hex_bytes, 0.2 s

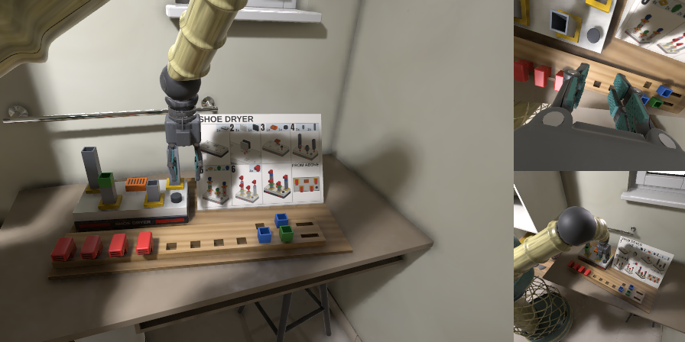R -158 420 696, 0 100 1, 98 0 18, 44. Camera 633, 3 51 86, 100 -6 0

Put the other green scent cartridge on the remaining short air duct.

74CA288C48008008009AA
